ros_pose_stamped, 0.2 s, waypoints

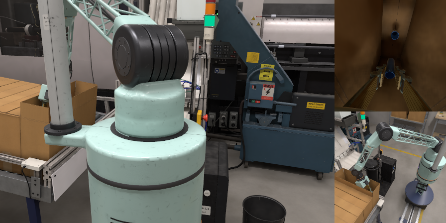R 537 652 735, -43 11 -89, -1 -99 -12, 32. Base. Camera -623 -155 1268, 94 16 -30, 17 -98 2
pose: {position: {x: 0.5371, y: 0.6517, z: 0.7346}, orientation: {x: -0.973, y: -0.009, z: 0.222, w: 0.060}}
gripper: {position: 0.0317}
base: {forward: 0.0000, left: 0.0000, turn_left: 0.000}

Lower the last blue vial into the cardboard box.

pose: {position: {x: 0.5373, y: 0.6590, z: 0.6829}, orientation: {x: -0.975, y: -0.007, z: 0.213, w: 0.066}}
gripper: {position: 0.0000}
